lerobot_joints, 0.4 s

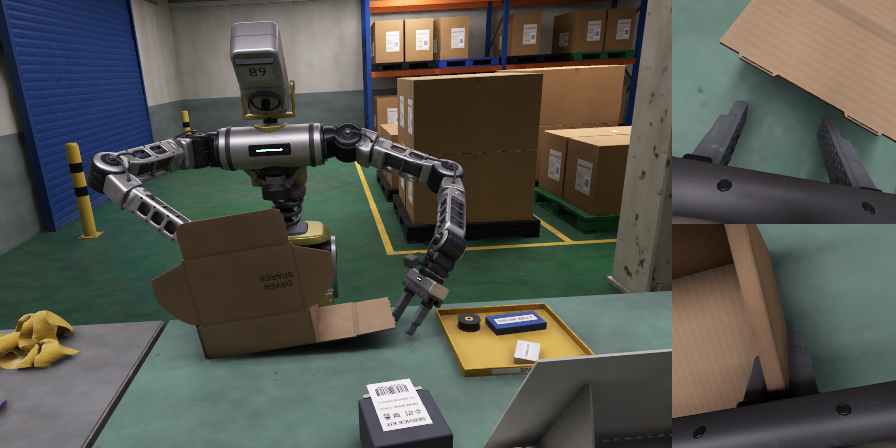R joints 91 32 -124 102 -116 47 84, 464 -120 23, 29 11 -95, 0 -99 -12, 9. L joints 44 65 -64 81 -69 54 -76, 469 320 24, 23 -56 -80, -95 -32 -4, 65. Torso joints 452. Base. Camera 1467 186 587, -95 -1 -30, 1 100 -5
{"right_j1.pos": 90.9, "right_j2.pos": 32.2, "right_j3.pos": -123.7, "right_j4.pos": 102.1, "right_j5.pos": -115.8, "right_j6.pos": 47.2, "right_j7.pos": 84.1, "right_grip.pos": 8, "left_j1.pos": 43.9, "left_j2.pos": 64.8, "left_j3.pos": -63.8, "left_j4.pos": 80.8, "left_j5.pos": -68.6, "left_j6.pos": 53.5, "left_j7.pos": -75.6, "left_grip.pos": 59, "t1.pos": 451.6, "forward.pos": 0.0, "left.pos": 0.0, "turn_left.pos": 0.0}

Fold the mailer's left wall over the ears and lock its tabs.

{"right_j1.pos": 89.9, "right_j2.pos": 32.0, "right_j3.pos": -124.0, "right_j4.pos": 101.8, "right_j5.pos": -118.5, "right_j6.pos": 46.7, "right_j7.pos": 85.9, "right_grip.pos": 0, "left_j1.pos": 46.5, "left_j2.pos": 65.8, "left_j3.pos": -64.5, "left_j4.pos": 86.9, "left_j5.pos": -72.6, "left_j6.pos": 52.4, "left_j7.pos": -65.5, "left_grip.pos": 59, "t1.pos": 451.1, "forward.pos": 0.0, "left.pos": 0.0, "turn_left.pos": 0.0}
